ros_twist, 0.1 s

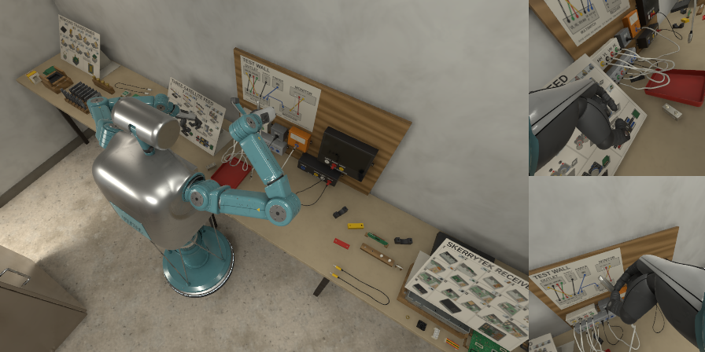R 393 -242 593, 47 61 -64, 78 -63 -3, 0, tips 18 37 106, 19 53 108, 6 46 62. L 413 203 184, -14 -23 -96, -84 54 0, 10, tips 17 -29 106, 18 -65 108, 6 -43 74. Base. Camera -274 -700 1418, 45 29 -84, 55 -83 1

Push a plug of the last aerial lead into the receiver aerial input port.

right_twist: {linear: {x: 0.000, y: 0.000, z: 0.000}, angular: {x: 0.00, y: 0.00, z: 0.00}}
right_gripper: {position: 0.000}
right_thumb: {thumb_x: 0.000, thumb_y: 0.000, thumb_z: 0.000}
right_index: {index_x: 0.000, index_y: 0.000, index_z: 0.000}
right_middle: {middle_x: 0.000, middle_y: 0.000, middle_z: 0.000}
left_twist: {linear: {x: 0.000, y: 0.000, z: 0.000}, angular: {x: 0.00, y: 0.00, z: 0.00}}
left_gripper: {position: 0.011}
left_thumb: {thumb_x: 0.000, thumb_y: 0.000, thumb_z: 0.000}
left_index: {index_x: 0.000, index_y: 0.000, index_z: 0.000}
left_middle: {middle_x: 0.000, middle_y: 0.000, middle_z: 0.000}
cmd_vel: {linear: {x: 0.000, y: -0.006}, angular: {z: 0.00}}
